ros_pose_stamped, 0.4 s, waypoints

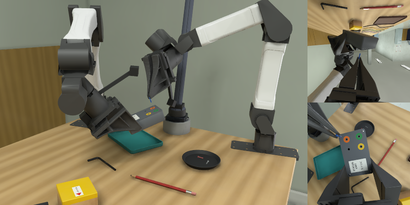R 293 -47 923, -38 50 -78, 79 61 1, 59. L 238 -20 988, 95 -17 -26, 23 94 23, 3. Camera 952 222 1178, -91 -30 -27, -32 95 2
right_pose: {position: {x: 0.2931, y: -0.0470, z: 0.9230}, orientation: {x: -0.417, y: -0.846, z: -0.151, w: 0.296}}
right_gripper: {position: 0.0595}
left_pose: {position: {x: 0.2385, y: -0.0205, z: 0.9881}, orientation: {x: 0.166, y: 0.778, z: 0.021, w: 0.606}}
left_gripper: {position: 0.0032}

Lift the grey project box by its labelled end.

right_pose: {position: {x: 0.2895, y: -0.0466, z: 0.9303}, orientation: {x: -0.417, y: -0.843, z: -0.155, w: 0.303}}
right_gripper: {position: 0.0551}
left_pose: {position: {x: 0.2391, y: -0.0175, z: 0.9884}, orientation: {x: 0.167, y: 0.776, z: 0.029, w: 0.608}}
left_gripper: {position: 0.0000}
